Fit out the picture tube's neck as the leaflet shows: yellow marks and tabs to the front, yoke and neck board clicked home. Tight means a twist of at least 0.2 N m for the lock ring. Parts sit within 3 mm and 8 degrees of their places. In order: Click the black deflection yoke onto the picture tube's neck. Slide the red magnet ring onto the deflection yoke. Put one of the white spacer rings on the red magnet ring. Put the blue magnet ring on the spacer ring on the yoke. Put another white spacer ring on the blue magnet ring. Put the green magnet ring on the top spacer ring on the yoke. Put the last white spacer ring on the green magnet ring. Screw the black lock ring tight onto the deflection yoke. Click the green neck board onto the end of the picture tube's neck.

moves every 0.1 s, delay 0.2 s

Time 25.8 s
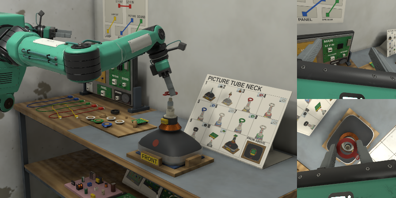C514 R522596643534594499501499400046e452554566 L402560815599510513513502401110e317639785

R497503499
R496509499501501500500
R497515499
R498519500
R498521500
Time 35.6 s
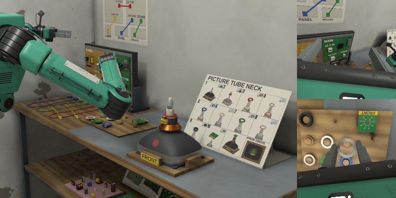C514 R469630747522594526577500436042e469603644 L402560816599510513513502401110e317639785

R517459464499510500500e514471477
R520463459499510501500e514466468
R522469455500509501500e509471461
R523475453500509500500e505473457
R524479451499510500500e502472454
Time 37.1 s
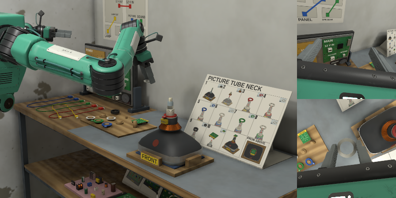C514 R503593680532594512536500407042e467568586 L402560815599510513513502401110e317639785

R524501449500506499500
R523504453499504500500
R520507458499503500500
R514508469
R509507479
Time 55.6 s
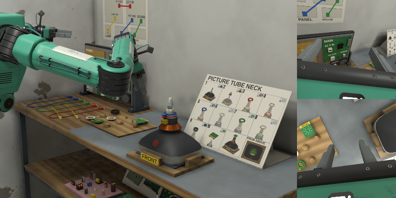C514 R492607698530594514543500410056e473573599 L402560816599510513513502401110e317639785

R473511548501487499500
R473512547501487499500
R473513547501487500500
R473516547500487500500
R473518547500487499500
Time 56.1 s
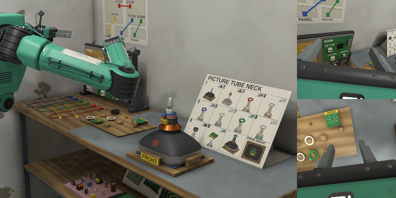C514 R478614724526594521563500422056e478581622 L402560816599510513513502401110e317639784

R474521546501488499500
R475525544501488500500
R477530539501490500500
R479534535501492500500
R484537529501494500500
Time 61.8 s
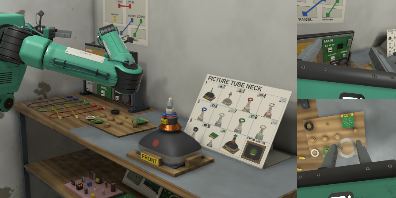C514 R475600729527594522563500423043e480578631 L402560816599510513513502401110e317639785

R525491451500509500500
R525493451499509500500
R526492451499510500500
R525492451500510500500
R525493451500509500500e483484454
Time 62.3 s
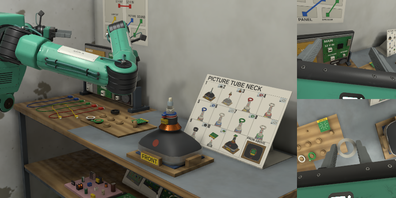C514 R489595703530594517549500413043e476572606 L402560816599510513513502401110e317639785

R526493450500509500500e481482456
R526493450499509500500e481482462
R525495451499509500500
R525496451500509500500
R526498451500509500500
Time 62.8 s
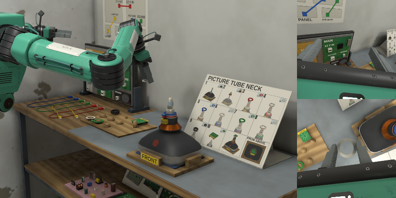C514 R502592680532594512536500407043e468564587 L402560815599510513513502401110e317639784

R526500450500507499500
R524503452500505499500
R522505456500504499500
R520507461
R515508470
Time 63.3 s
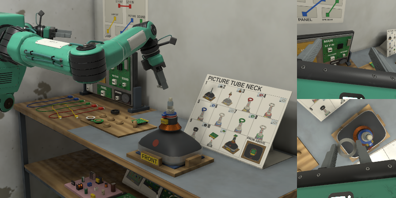C514 R516593655533594508524500403043e456555570 L402560815599510513513502401110e317639785

R509507480
R504503490
hold
hold
hold
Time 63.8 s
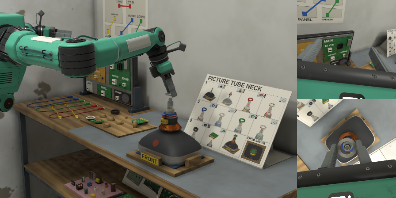C514 R522596643534594508523500403043e449550563 L402560815599510513513502401110e317639785

hold
hold
R497499502
hold
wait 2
R497502500
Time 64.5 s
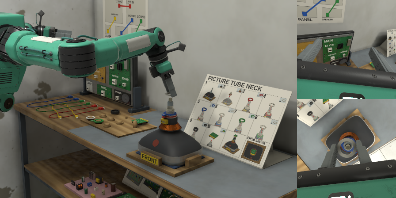C514 R522596644534594508523500403043e449550563 L402560815599510513513502401110e317639785

R496507500
R497514500
R498519500
R499521500
R499519500
R498515500
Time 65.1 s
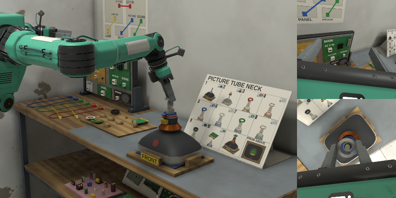C514 R521602644534594508523500403043e449550563 L402560815599510513513502401110e317639785

R498511500
R498507500
R499506500
R498506500500500501500
R498507501
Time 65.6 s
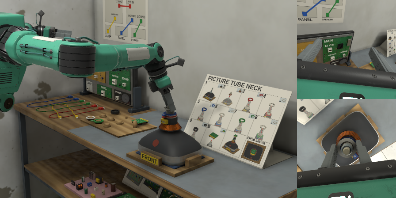C514 R521610643534594508523500403043e449550563 L402560815599510513513502401110e317639785

hold
hold
hold
R498498501500500500516
hold
hold
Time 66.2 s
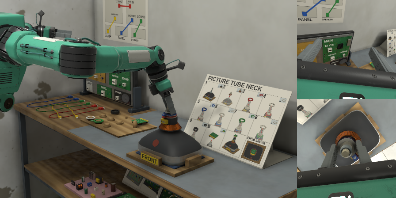C514 R521613643533594507523500403043e449551564 L402560815599510513513502401110e317639785

hold
hold
R498498500
hold
hold
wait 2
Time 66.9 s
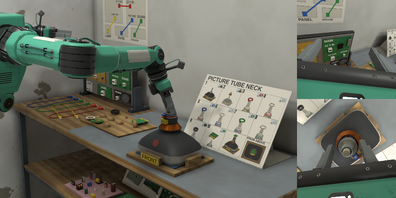C514 R521612644533594508523500403059e449551564 L402560815599510513513502401110e317639785

R499491500
R499482500
R498470501
R496464504
R489466513
R482477523
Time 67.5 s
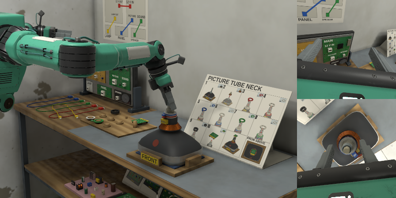C514 R521604644533594508523500403059e449550563 L402560815599510513513502401110e317639785

R475490534500499500500
R470501541
R468507544500498500500
R467510544500498500500e522517524
R467511544500498500500e523518528
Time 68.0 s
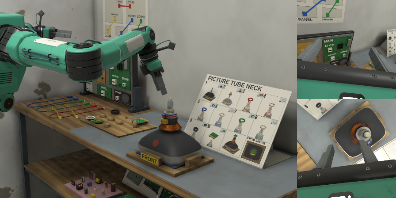C514 R511597657533594508523500403059e454555568 L402560816599510513513502401110e317639785

R467511544500498500500
R466512544500497501500
R467512544500497501500
R467511544500497501500
R467511543
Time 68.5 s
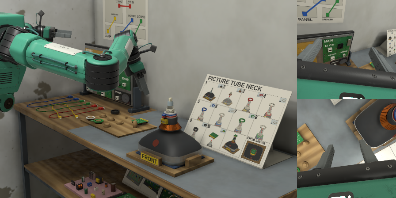C514 R495603680532594509527500404059e466565583 L402560816599510513513502401110e317639785

R467511544500498500500
R468511543500497500500
R468511543500497500500
R468512543500497501500
R468513543500497501500e506517552
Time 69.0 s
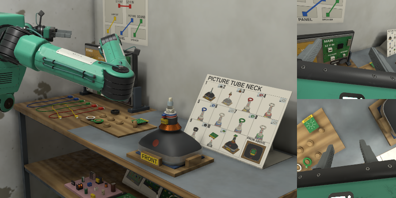C514 R477610705531594510532499405059e476580613 L402560816599510513513502401110e317639785

R467514543501497500500e505508551
R468515542501498500500e504502549
R469518541500498500500e501506548
R470522539500497501500e495514546
R471526538500497501500
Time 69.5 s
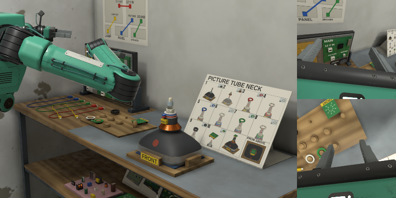C514 R462617725530595512536500407059e478585634 L402560816599510513513502401110e317639784

R474530535
R476534532501498500500
R480536526
R485536519
R490529511
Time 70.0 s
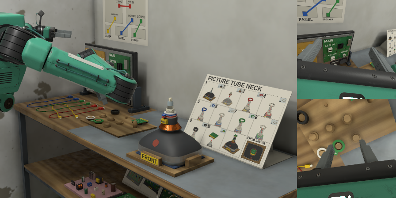C514 R448632745529595512539500408059e473594656 L402560816599510513513502401110e317639785

R494521506
R498510502
hold
hold
hold
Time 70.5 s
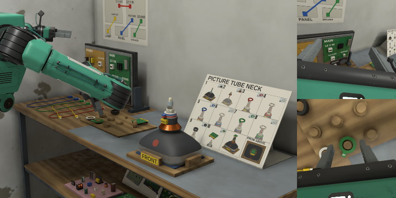C514 R443646751529595513540500408059e468600661 L402560816599510513513502401110e317639785

hold
hold
R501500498
hold
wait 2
R499506499
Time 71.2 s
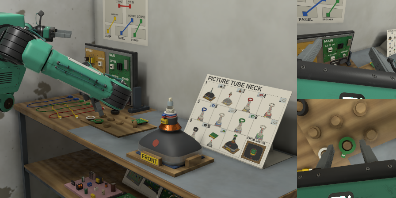C514 R443646751529595513540500408059e468600661 L402560816599510513513502401110e317639785

R499514499
R500519499
R500518500
R500515499
R499510499
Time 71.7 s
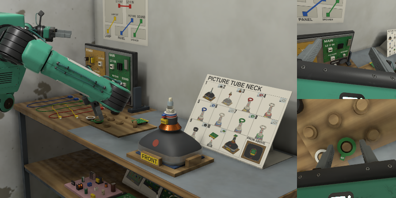C514 R443652751529595513540500408059e467602660 L402560816599510513513502401110e317639785

R500504499
hold
hold
R499499499500500500460
R499499499500500500460
R499499500500500500460
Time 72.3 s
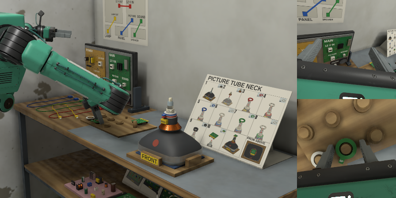C514 R443656751529595513540500408059e466604659 L402560816599510513513502401110e317639785

R500499500500500500490
R500499499500500500490
R500499499500500500490
hold
hold
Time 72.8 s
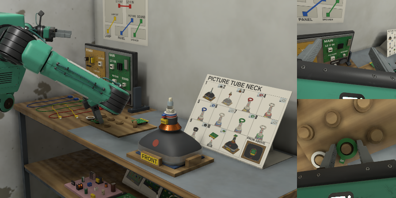C514 R443656751529595513540500408047e466604660 L402560816599510513513502401110e317639785

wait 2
R499494499
R499488499
R500478498
R502470497500499500500
R505460493500498500500
R508453487500497500500
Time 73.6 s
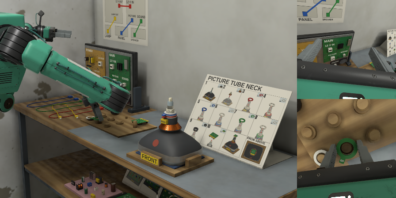C514 R443650751529595513540500408047e468601660 L402560816599510513513502401110e317639785

R512451480500495500500
R517455475500493500500e517472476
R521459471500491500500
R523463467499490500500
R525468463499489500500
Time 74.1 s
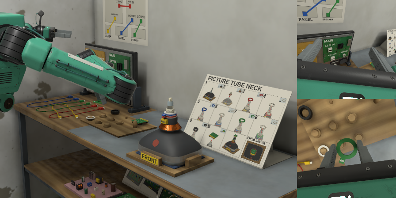C514 R449629744528595515547500412047e474592653 L402560816599510513513502401110e317639784

R527472461500489500500
R528477460500489500500
R530479459500489500500
R530482458500489500500
R530483457500489499500
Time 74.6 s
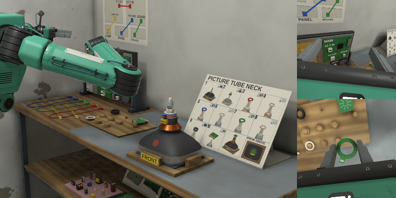C514 R464612723524595521565500424047e479577622 L402560816599510513513502401110e317639785

R530485457500490499500
R530487457499490500500
R530488457499489500500
R530487457500489500500
R531487456500489500500
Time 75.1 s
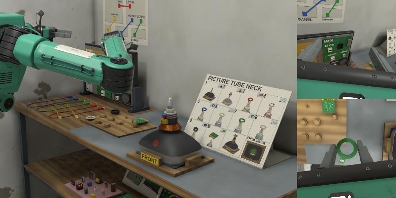C514 R478605703520595524577500436047e473569598 L402560816599510513513502401110e317639785

R531487456500489500500
R531489456500489499500
R530489457500490499500
R530490457499490499500
R530492457499490500500
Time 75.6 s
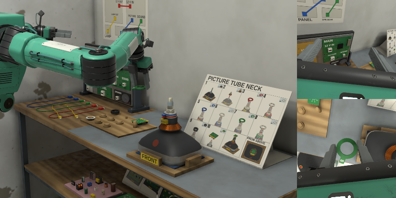C514 R495599680514595528588501453047e461559576 L402560815599510513513502401110e317639785

R531494456499491500500
R530496457500493499500
R528498459500496499500
R525500463
R519501472499499500500
